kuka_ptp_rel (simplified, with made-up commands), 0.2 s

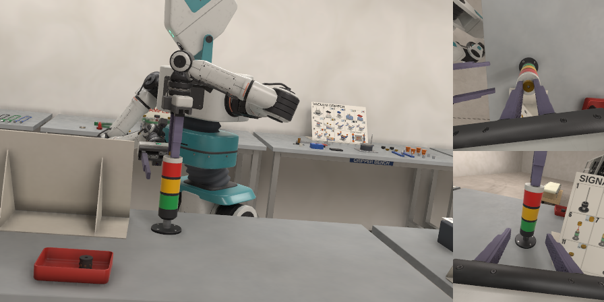R joints 32 22 -77 130 -2 -53 40, 343 152 136, 50 80 -34, 85 -53 0, 80. L joints 96 57 -76 111 -80 106 -152, 412 262 233, 0 0 -100, 47 88 0, 24. Torso joints 353. Base. Camera 1518 1425 514, -74 -65 -16, -67 74 11

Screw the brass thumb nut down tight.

L: PTP_REL {A1 -0.41, A2 -0.30, A3 0.47, A4 -0.22, A5 -0.14, A6 0.40, A7 -6.98}
L: GRIP(0.2)
